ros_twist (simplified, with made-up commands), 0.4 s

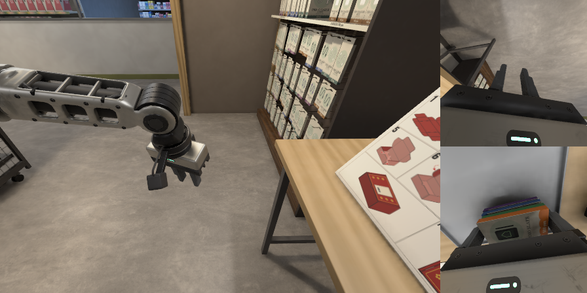R 342 -606 17, -2 4 -100, -96 -29 0, 110. L 413 176 64, 26 -3 -97, 13 99 0, 30. Base. Camera 124 23 391, 78 21 -59, 26 -97 0

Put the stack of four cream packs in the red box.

right_twist: {linear: {x: -0.001, y: -0.001, z: 0.000}, angular: {x: -0.01, y: 0.00, z: 0.00}}
right_gripper: {position: 0.100}
left_twist: {linear: {x: 0.000, y: 0.000, z: 0.000}, angular: {x: 0.00, y: 0.00, z: 0.00}}
left_gripper: {position: 0.030}
cmd_vel: {linear: {x: 0.000, y: 0.000}, angular: {z: 0.000}}
